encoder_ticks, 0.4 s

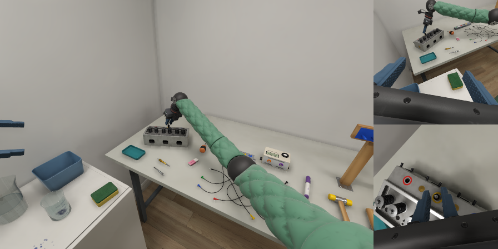R joints 60 11 -33 59 45 -80 3, 1090 -97 97, 37 31 -88, 38 -91 -17, 21. L joints 15 65 5 116 -67 62 -58, 687 417 328, 45 -81 -39, -88 -33 -33, 110. Torso joints 672. Camera 152 -14 636, 84 -18 -51, -21 -98 1
2729,2176,1669,2714,2557,1136,2078,21,2213,2783,2102,3370,1286,2749,1390,110,672

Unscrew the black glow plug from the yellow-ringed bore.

2732,2162,1639,2733,2427,1105,2299,21,2213,2783,2102,3370,1286,2749,1390,110,672
